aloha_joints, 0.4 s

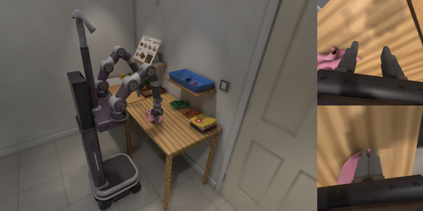R joints -2 40 11 117 11 12 -98, 400 -167 55, 0 4 -100, -100 -1 0, 4. L joints 1 25 11 114 3 29 -49, 421 191 155, 2 -3 -100, 71 71 -1, 47. Torso joints 679. Base. Camera -288 -1237 951, 48 72 -50, 84 -54 2
[0.023, 0.429, 0.197, 1.981, 0.056, 0.514, -0.855, 0.50, -0.040, 0.699, 0.191, 2.042, 0.184, 0.206, -1.718, 0.04, 0.679, 0.000, 0.000, 0.000]

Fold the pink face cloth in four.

[0.023, 0.430, 0.197, 1.980, 0.055, 0.515, -0.853, 0.50, 0.060, 0.650, 0.232, 2.100, 0.235, 0.159, -1.816, 0.02, 0.679, 0.000, 0.000, 0.000]
